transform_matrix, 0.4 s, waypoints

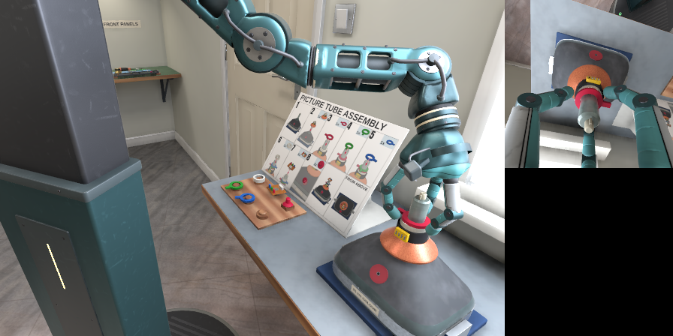R 111 -549 205, 0 0 -100, 82 57 0, 53, tips 0 -35 152, 30 17 152, -30 17 152. Base. Camera -409 -443 523, 83 33 -45, 37 -93 0
matrix: -0.569 0.822 -0.001 0.111 0.822 0.569 0.000 -0.549 0.000 -0.001 -1.000 0.205; gripper: 0.053; thumb: 0.000 -0.035 0.152; index: 0.030 0.017 0.152; middle: -0.030 0.017 0.152
base: 0.000 0.000 0.000

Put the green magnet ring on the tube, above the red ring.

matrix: -0.567 0.823 -0.001 0.116 0.823 0.567 0.000 -0.542 0.000 -0.001 -1.000 0.263; gripper: 0.066; thumb: 0.000 -0.041 0.152; index: 0.036 0.021 0.152; middle: -0.035 0.020 0.152
